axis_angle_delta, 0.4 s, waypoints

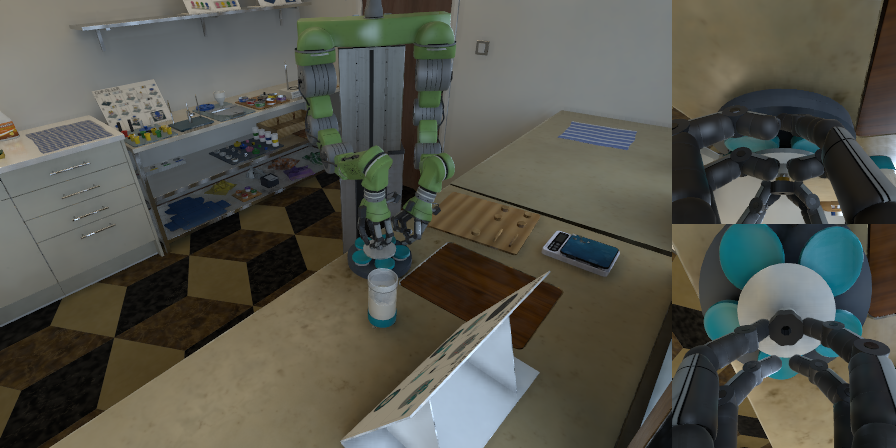R 522 -30 81, 0 0 -100, 83 56 0, 23, tips 18 -17 147, 18 22 147, -18 12 144, -18 -10 144. L 470 66 39, 22 -40 -89, 88 48 0, 0, tips 0 0 147, 18 -11 108, -18 -11 108, -18 11 108. Base. Camera 1484 -105 759, -84 -3 -54, -1 100 -5

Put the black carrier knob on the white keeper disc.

right position: -1.4 -0.2 -0.2; rotation: 0.00 0.01 -1.00 46.6; gripper: 0.9; thumb: 0.0 0.5 -0.2; index: -0.1 -0.9 -0.2; middle: 0.0 0.2 0.0; ring: 0.0 -0.2 0.0
left position: 0.0 0.0 -0.3; rotation: 0.60 0.76 0.23 0.2; thumb: 0.2 0.5 0.3; index: 0.0 -0.1 0.1; middle: 0.0 0.0 0.0; ring: 0.0 0.0 0.0
base: 0.0 0.0 0.0
